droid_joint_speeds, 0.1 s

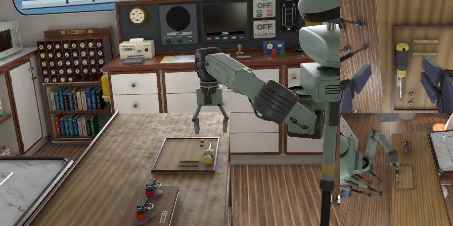R joints -67 115 61 127 53 96 -152, 537 -37 136, 0 0 -100, 99 -11 0, 82. Torso joints 619. Base. Camera 584 1419 685, 6 -95 -31, -100 -4 -7

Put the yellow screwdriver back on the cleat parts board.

[-0.24, 0.01, -0.26, -0.08, -0.16, 0.27, 0.17, 0.00, 0.000, 0.000, 0.000, 0.00]
